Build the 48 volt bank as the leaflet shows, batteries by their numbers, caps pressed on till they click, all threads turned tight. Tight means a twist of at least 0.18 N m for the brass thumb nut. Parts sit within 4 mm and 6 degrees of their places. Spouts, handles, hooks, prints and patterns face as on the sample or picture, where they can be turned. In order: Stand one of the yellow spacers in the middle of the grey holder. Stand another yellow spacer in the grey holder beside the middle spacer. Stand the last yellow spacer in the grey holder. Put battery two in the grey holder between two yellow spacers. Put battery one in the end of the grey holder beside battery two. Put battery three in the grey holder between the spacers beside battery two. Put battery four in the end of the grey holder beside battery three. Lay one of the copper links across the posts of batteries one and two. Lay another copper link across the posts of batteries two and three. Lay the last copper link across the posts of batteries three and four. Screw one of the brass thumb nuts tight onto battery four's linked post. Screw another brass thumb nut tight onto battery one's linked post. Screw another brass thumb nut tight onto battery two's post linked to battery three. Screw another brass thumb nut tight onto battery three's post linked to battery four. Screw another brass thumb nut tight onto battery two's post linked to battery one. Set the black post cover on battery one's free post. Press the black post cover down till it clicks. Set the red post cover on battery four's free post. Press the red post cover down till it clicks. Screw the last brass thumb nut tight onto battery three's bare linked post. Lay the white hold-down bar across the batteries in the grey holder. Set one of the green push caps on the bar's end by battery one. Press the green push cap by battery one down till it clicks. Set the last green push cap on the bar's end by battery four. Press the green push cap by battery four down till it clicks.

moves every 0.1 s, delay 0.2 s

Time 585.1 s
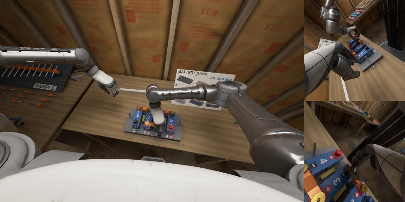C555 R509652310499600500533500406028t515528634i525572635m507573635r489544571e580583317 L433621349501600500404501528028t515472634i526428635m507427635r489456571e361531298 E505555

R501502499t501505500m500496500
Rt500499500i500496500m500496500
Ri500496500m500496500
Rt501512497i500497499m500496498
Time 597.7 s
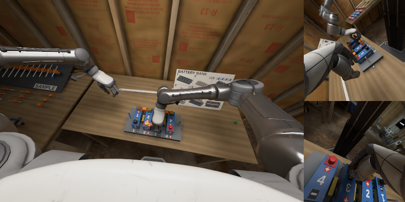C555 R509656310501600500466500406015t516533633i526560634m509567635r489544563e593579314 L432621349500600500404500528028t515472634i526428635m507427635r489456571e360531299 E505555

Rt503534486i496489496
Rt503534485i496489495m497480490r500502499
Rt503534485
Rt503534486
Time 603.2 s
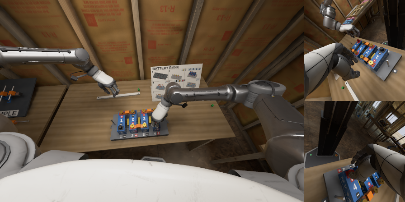C555 R508646310500600500431500427029t515528634i526572636m507573635r489544571e605576309 L433621349501600500404501528028t515472634i526428635m507427635r489456571e361531298 E505555

R534496510500509500500 L499509508500488501500
R545495513500512500500 L498512511500484500500t500502500
R552495515500514500500 L496515513500481500500
R553495515500514500500 L496515513501480500500
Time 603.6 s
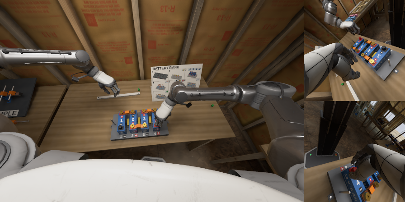C555 R518645313500600500425500434029t515528634i526572636m507573635r489544571e617572302 L432624352500600500401500516035t514475634i526424635m507424635r489456571e361533298 E505555

R554494516500514500500 L496516514501480500500
R554494516500515500500e531479470 L495516514501480500500e503502505
R554494517500515500500 L495516514501480500500
R554495517500514499500 L496515515501480501500
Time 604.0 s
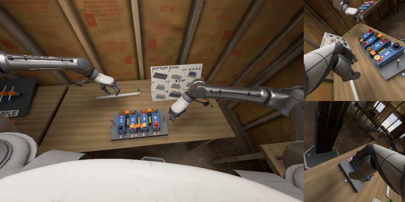C555 R540642320500600500413500451029t515528634i526572636m507573635r489544571e632564289 L430631358500600499401500488036t514475634i526424635m507423635r489456571e361534299 E505555

R554494517500514499500 L495516515501480501500
R554494516500515499500 L495515515501479500500
R552494516501514500500 L495516514501479500500
R548495515501513500500e510487483 L496515514501480500500
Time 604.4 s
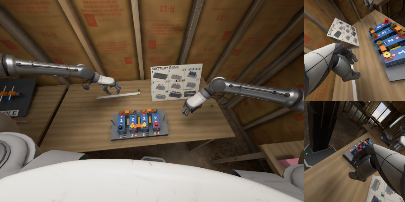C555 R560641327500600500405500468029t515528634i526572636m507573635r489544571e639559279 L428637364500600499407499463036t514475634i526424635m507423635r489456571e362534301 E505555

R538496511500510499500 L496516513501481500500
R525497508500507499500 L495517513501480500500
R512498503 L494517514502480500500
R503499500500501500500 L493516515502479500500
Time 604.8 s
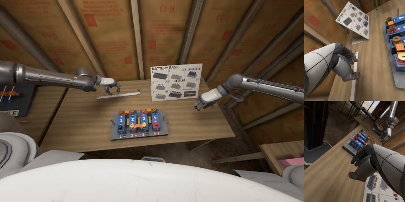C555 R580639333500600500401500487029t515528634i526572636m507573635r489544571e644553270 L426645371500600498423499436036t514475634i526424635m507423635r489456571e360545300 E505555

L494516515501479500500
L495516515501479500500
L495516515501480500500
L494516515501480501500
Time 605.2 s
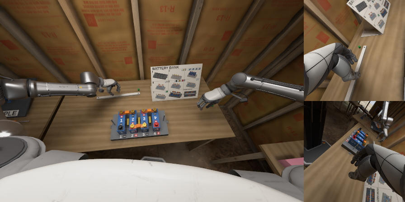C555 R583638334500600500401500489029t515528634i526572636m507573635r489544571e645553270 L424652377500600499445499416036t514475634i526424635m507423635r489456571e361561297 E505555

L494516515501480501500
L495516514501479501500
L495516514501479500500
L496516514501480501500
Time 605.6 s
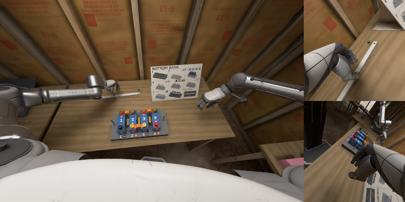C555 R582638334500600500401500489029t515528634i526572636m507573635r489544571e644553270 L422659384500600499471499404036t514475634i526424635m507423635r489456571e364574296 E505555

L496517513501480501500e518525507
L496517513501480501500
L496518511501484501500
L497517508501488501500
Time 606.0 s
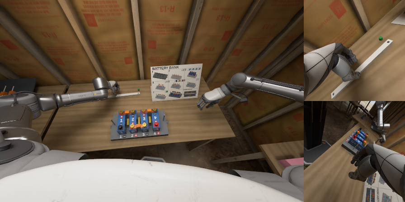C555 R582638334500600500401500489029t515528634i526572636m507573635r489544571e644553270 L420666389501600499497499400036t514475634i526424635m507423635r489456571e369582298 E505555

L498514504
L499511501
L499507500
hold
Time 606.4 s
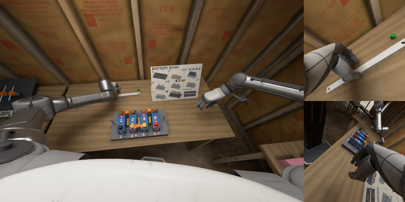C555 R582639334500600500401500489029t515528634i526572636m507573635r489544571e644553270 L419673393500600499514499401036t514475634i526424635m507423635r489456571e375589299 E505555

L499499499500499500500
hold
hold
hold
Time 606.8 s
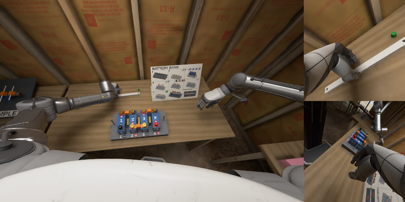C555 R582639334500600500401500489029t515528634i526572636m507573635r489544571e644553270 L419675393500600500515500401036t514475634i526424635m507423635r489456571e376591299 E505555

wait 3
R499499499
hold
R499499499
hold
hold
L500507498
L500515498
L500518498
L500514499501501500500t500497500i500501500m500502500
